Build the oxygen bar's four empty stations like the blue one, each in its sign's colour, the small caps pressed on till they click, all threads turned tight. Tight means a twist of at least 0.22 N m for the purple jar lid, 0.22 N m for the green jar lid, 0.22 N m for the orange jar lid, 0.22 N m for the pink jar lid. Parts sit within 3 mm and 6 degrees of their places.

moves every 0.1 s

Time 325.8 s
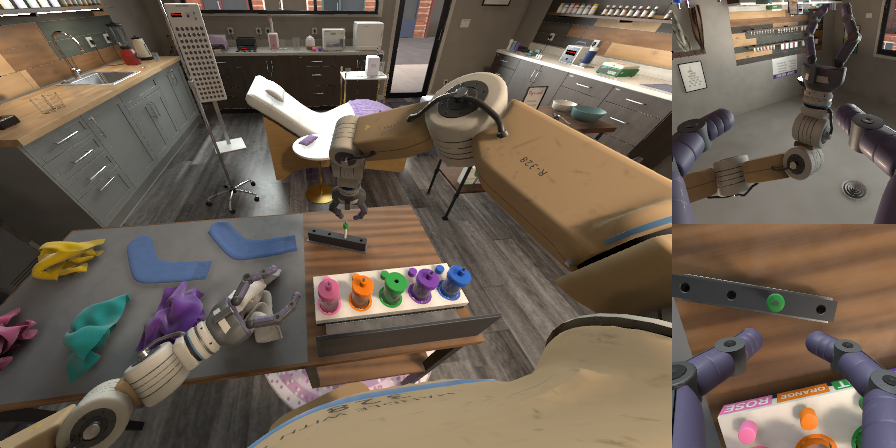C546 R510623381504595530599499489029t500477646i500523647e547534332 L472609311573500568432500573069t500543646i500457646e386589228 E478546

R496504520501493501500e485508496
R498503509e490503497
R500502504
hold
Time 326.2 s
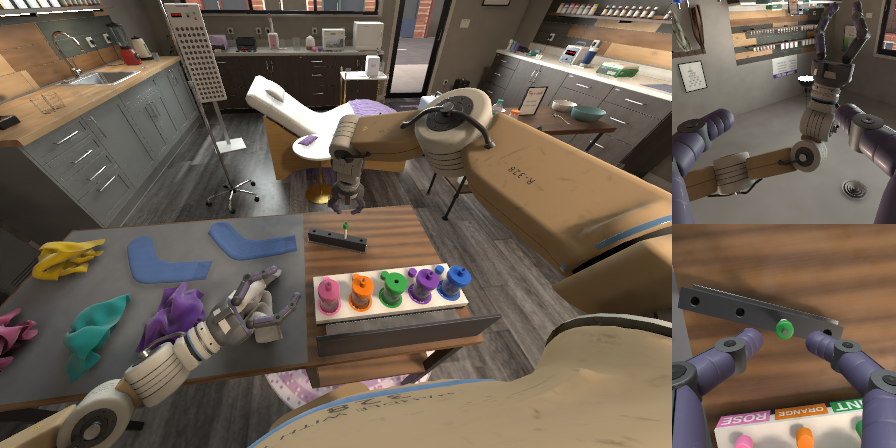C546 R509624386501595531600500496029t500477646i500523647e546537332 L472609311573500568432500573069t500543646i500457646e386589228 E478546

hold
R500512502
R500522502
R500530501
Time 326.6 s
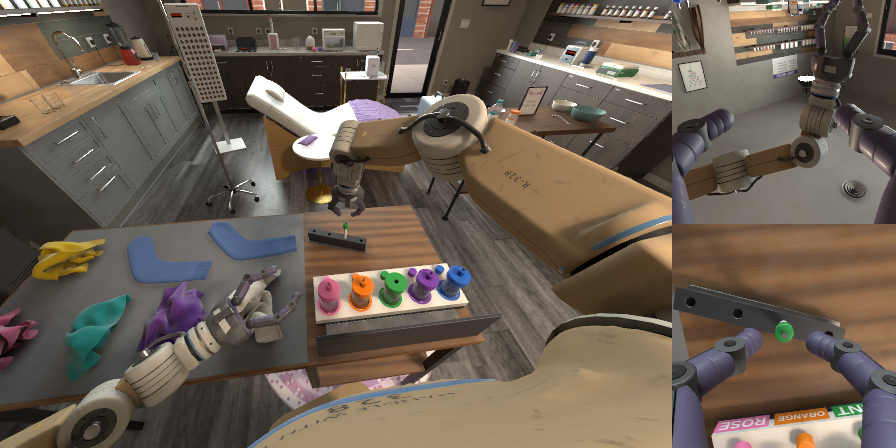C546 R509627386501595531600500496029t500477646i500523647e545540332 L472609311573500568432500573069t500543646i500457646e386589228 E478546

R500533501
R501530502
R500524502t500506500i500495500
R500514502
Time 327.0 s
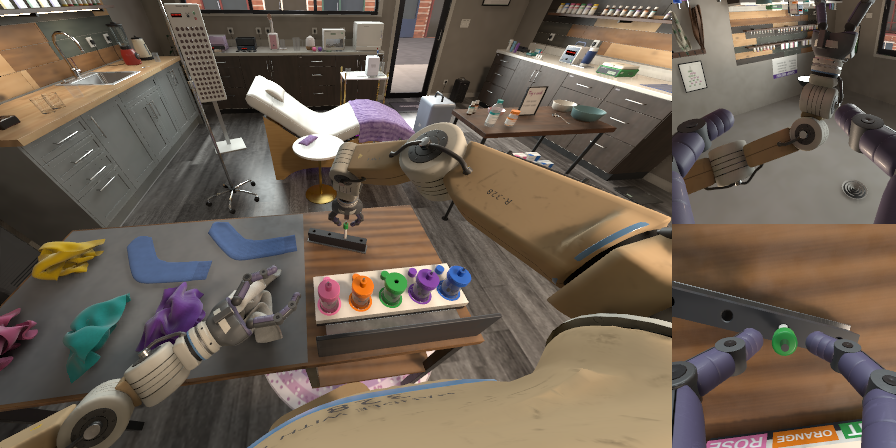C546 R509639386501595531600500496028t500478646i500522647e542549330 L472609311573500568432500573069t500543646i500457646e386589228 E478546

Rt500506500i500495500
Rt500506500i500495500
R500502502t500506500i500495500
Rt500506500i500495500
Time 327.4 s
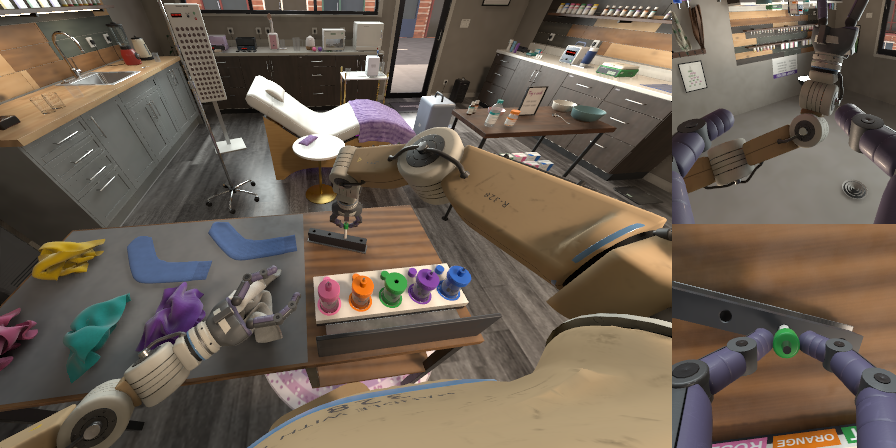C546 R509640386501595531600500496015t500486647i500517647e542550330 L472609311573500568432500573069t500543646i500457646e386589228 E478546

Rt500504498i500494498
Rt500508496i500487494
Rt500512493i500480490
Rt500513494i500480491
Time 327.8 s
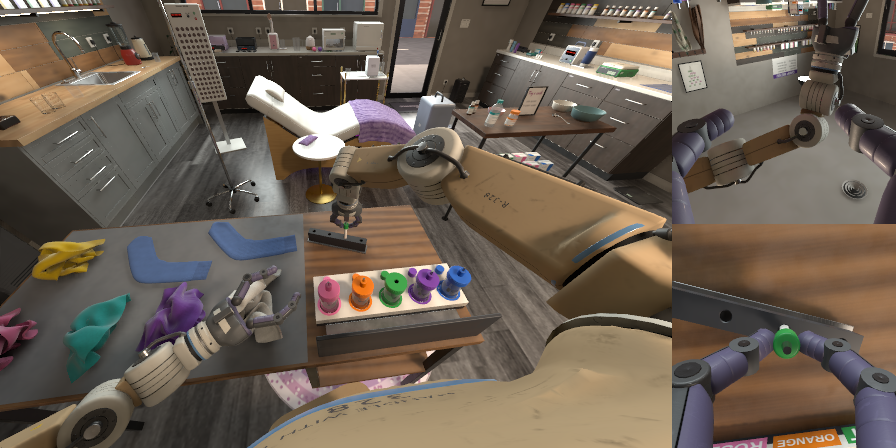C546 R509640386501595531600500496013t500487646i500516646e542550330 L472609311573500568432500573069t500543646i500457646e386589228 E478546

Rt500514494
hold
hold
R500490502
R501476502e501479503
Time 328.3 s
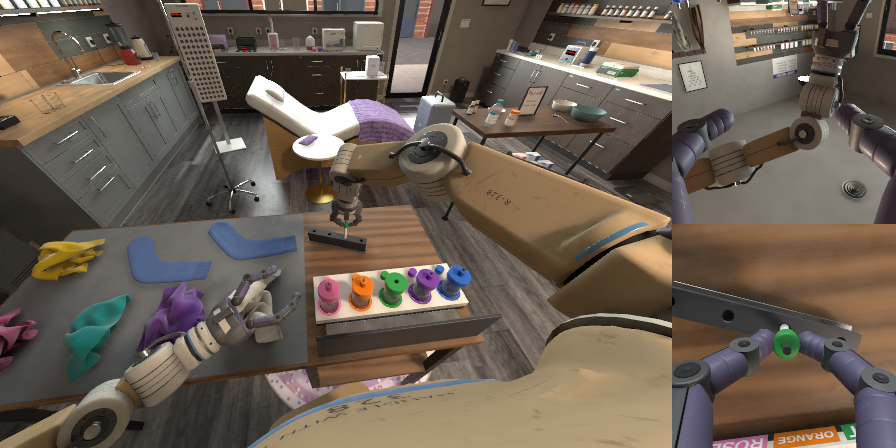C546 R509639386501595531600500496012t500487646i500516646e542548330 L472609311573500568432500573069t500543646i500457646e386589228 E478546

R502461500500501500500e506468503
R503452495499502500500e509462503
R509452479499505500500e518457502
R517460462499509499500
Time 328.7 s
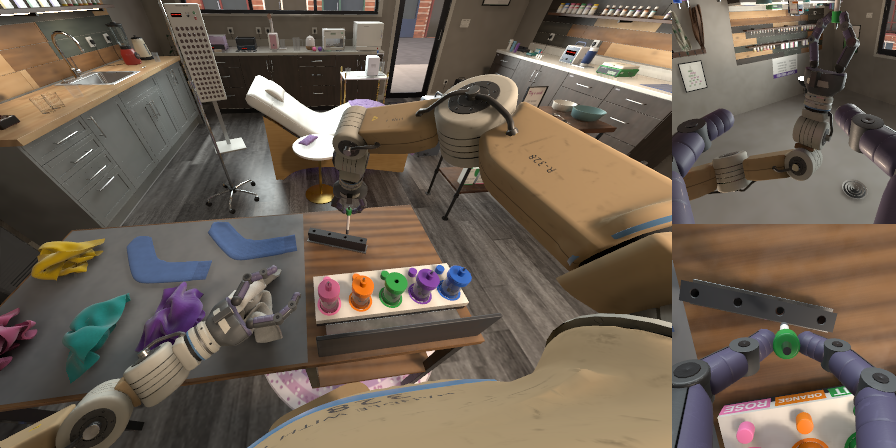C546 R511617380503595531600500490012t500487646i500516646e551534333 L472608311573500568432500573069t500543646i500457646e386589228 E478546

R522471450499512499500
R524480445499513500500e515465495
R525488442499514500500e505463491
R527491440499515499500e496463488
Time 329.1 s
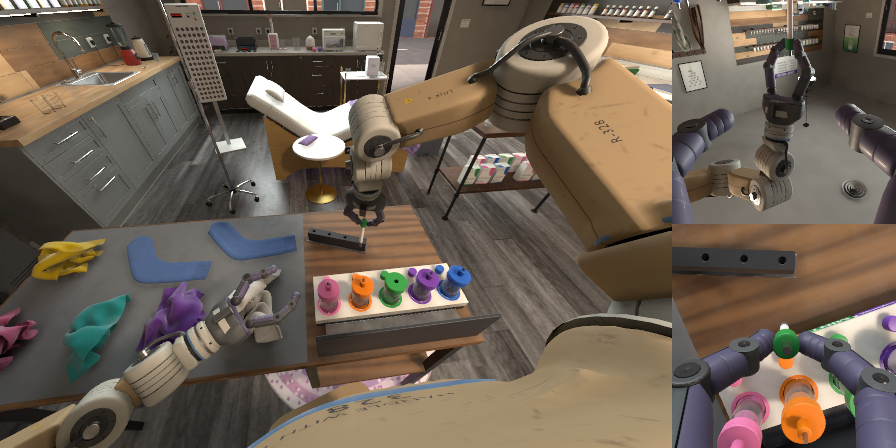C546 R520609356508595531596501472012t500487646i500516646e563520332 L472609311573500568432500573069t500543646i500457646e385589228 E478546

R527493439498515499500e490465486
R527492440498515499500e485468486
R527492442498515499500e480468483
R524493449498513499500e477473483
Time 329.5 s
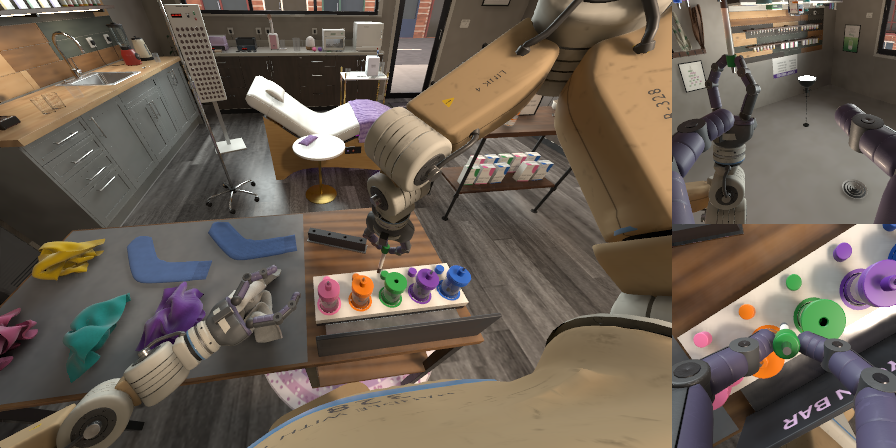C545 R530605331513595529589501454012t500487646i500516646e564508327 L472609311573500568432500573069t500543646i500457646e386589229 E478546

R520496461498510499500e477480486
R514498474498507499500
R508500488498505499500
hold
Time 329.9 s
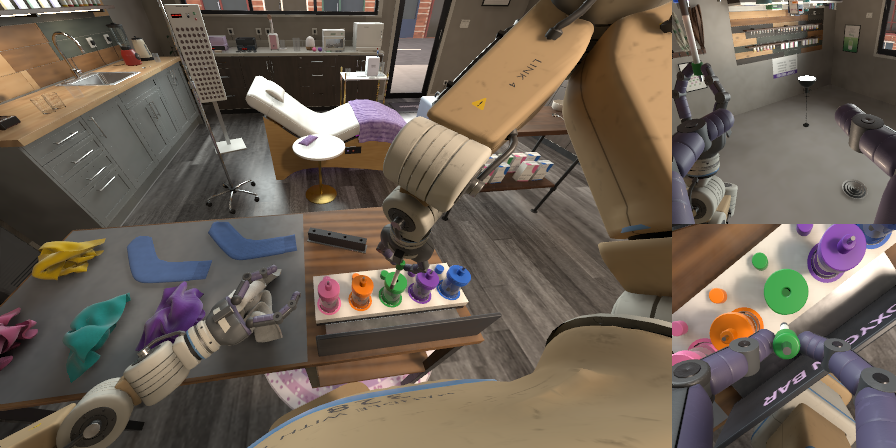C545 R535603321517595526584500446012t500487646i500516646e562503325 L472608311573500568432500573069t500543646i500457646e386589229 E478546

hold
hold
R506504511
R511508519
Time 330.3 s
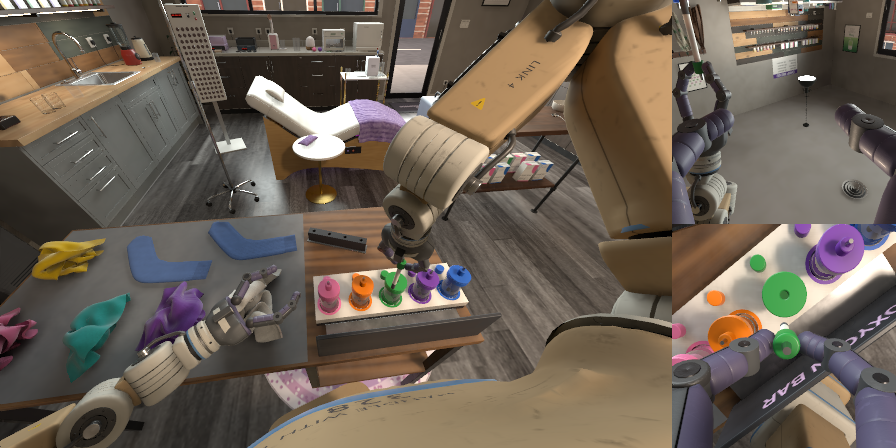C545 R537604323517595526584499446012t500487646i500516646e564504325 L472608311573500568432500573069t500543646i500457646e386589229 E478546

R515512524
R514515524
R509517516
R503519507
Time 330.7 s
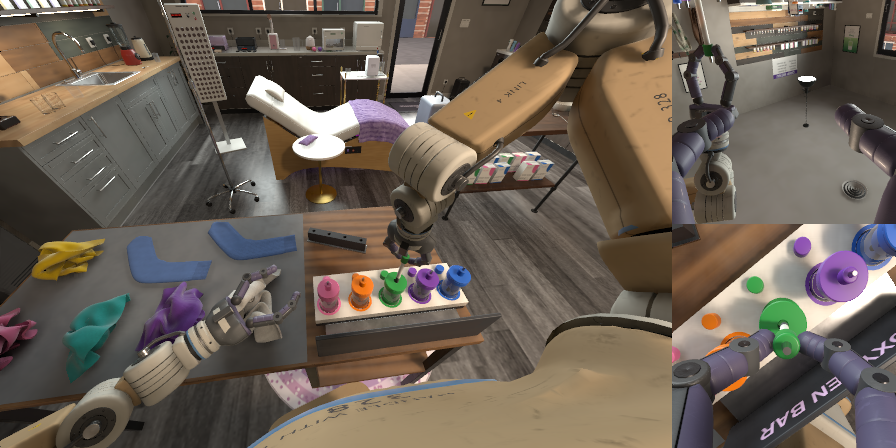C546 R541610329517595525584499446012t500487646i500516646e570510328 L471608311573500568432500573069t500543646i500457646e385589228 E478546

R500527503
R500535502
R501541502
R501541502e471527507
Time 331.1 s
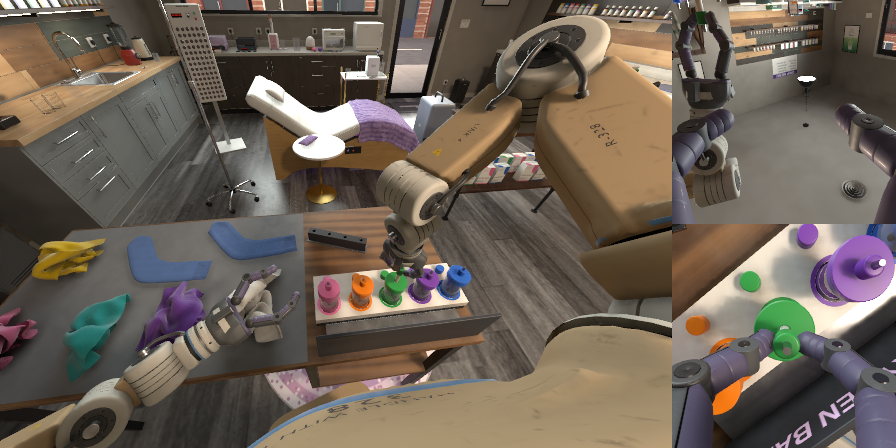C545 R541622329517595525584499446012t500487646i500516646e566521332 L472608311573500568432500573069t500543646i500457646e386589229 E478546

R501534502e473521504
R501525502
R501514502
hold
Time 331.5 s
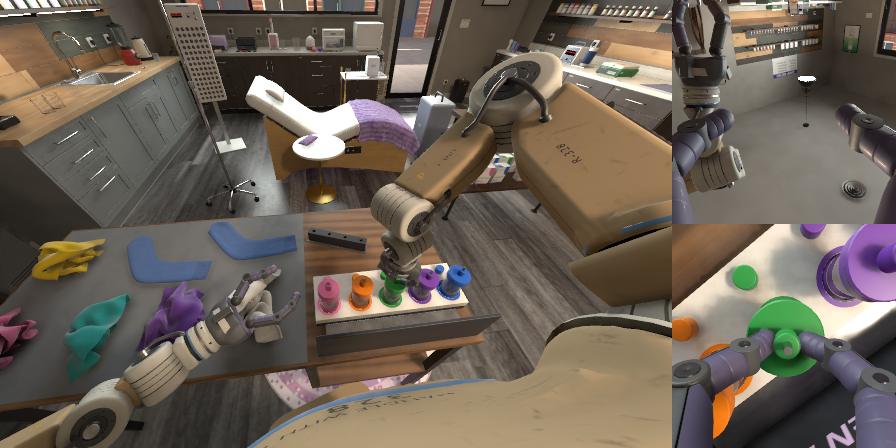C545 R541633329517595526584500446012t500487646i500516646e563529334 L472609311573500568432500573069t500543646i500457646e386589229 E478546

hold
hold
Rt500510496i500485494
Rt500503499i500495499
Rt500499500i500501500
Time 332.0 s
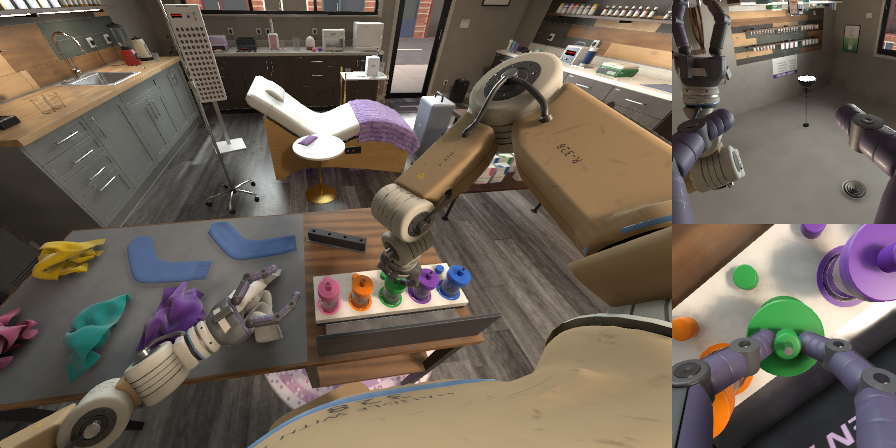C545 R541633329517595526584500446013t500487646i500517646e563529334 L472609311573500568432500573069t500543646i500457646e386589229 E478546

Rt500497500i500503500
Rt500495500i500505500
Rt500490500i500507500
R501503503t500489501i500507501
Rt500489501i500508501
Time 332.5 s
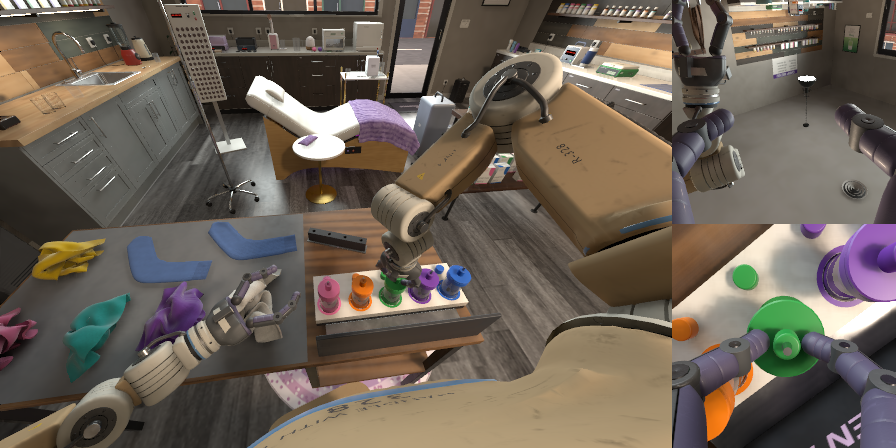C545 R541633329517595526584500446024t500480645i500521646e563529334 L472609311573500568432500573069t500543646i500457646e386589229 E478546

R501501502t500492501i500507501
R501492502t500493501i500507501
R501481502t500495501i500504501
R499468496i500502500
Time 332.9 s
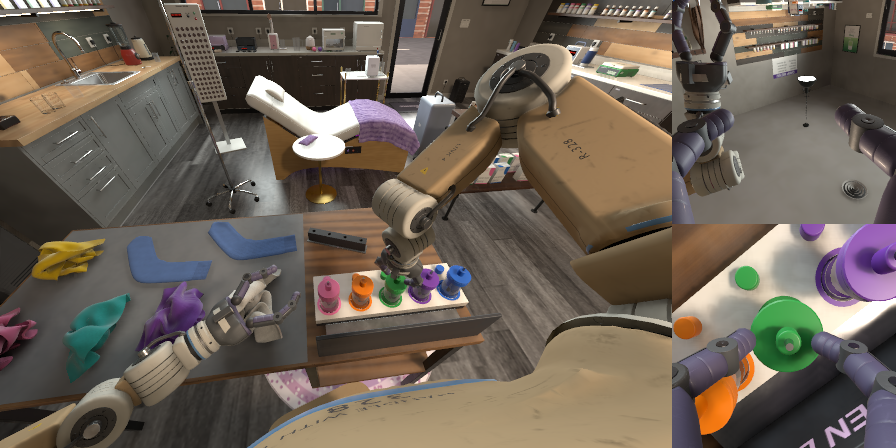C546 R541629329517595526584500446039t500472646i500527647e564526333 L472609311573500568432500573069t500543646i500457646e386589228 E478546

R496460488t500496500i500504500
R492461479t500496500i500505500
R490465474i500505500e465460480
R491475476t500498500e460460475
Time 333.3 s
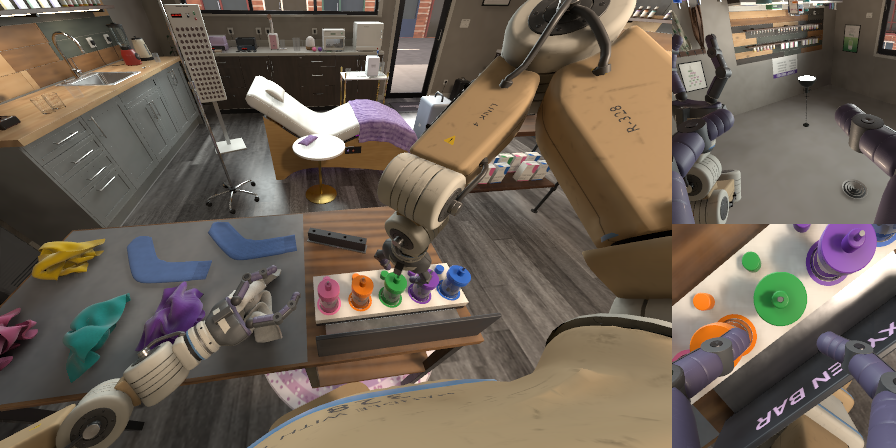C545 R537612321516595526584500446047t500468646i500531647e560512329 L471609311573500568432500573069t500543646i500457646e385589228 E478546

R494484483e451443455
R498493493e456451456
R501498500499501500500e472474472
hold
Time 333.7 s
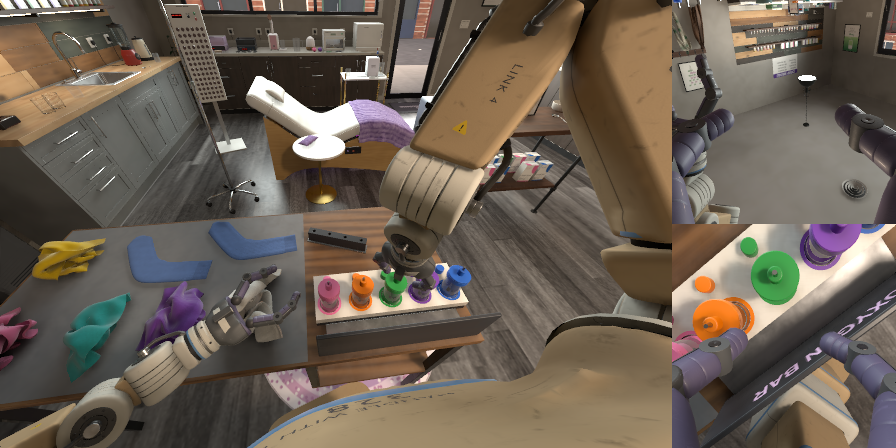C545 R536608316517595526584500446050t500467646i500533647e551496318 L472608311573499568432500573069t500543646i500457646e386589229 E478546

hold
hold
hold
hold
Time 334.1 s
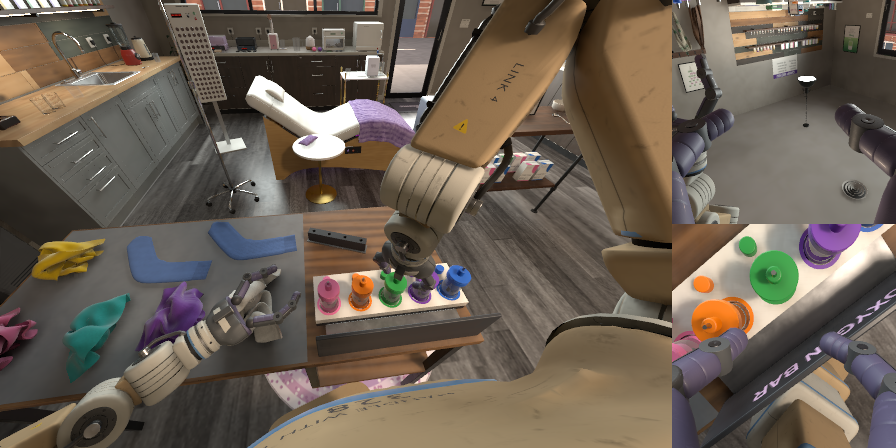C545 R536608315517595525584500445050t500467646i500533647e551496317 L472609311573500568432500573069t500543646i500457646e386589229 E478546

R500500503
hold
hold
hold
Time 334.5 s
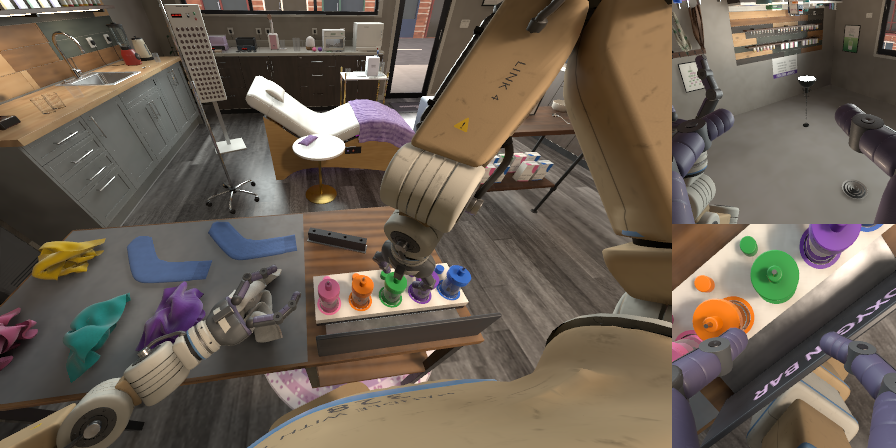C545 R536608315517595525584500445050t500467646i500533647e551496317 L472609311573500568432500573069t500543646i500457646e386589229 E478546

hold
hold
hold
hold
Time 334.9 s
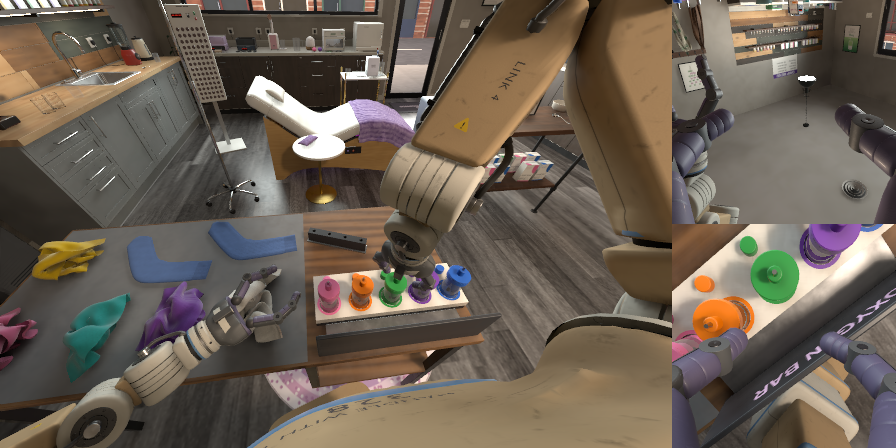C545 R536608315517595525584500445050t500467646i500533647e551496317 L472609311573500568432500573069t500543646i500457646e386589229 E478546

hold
hold
hold
hold
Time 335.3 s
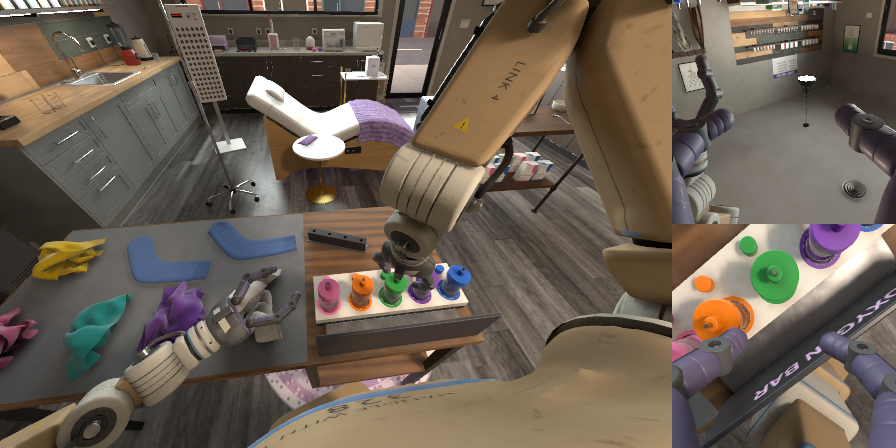C545 R536608315517595525584500445050t500467646i500533647e551496317 L472609311573500568432500573069t500543646i500457646e386589229 E478546

done
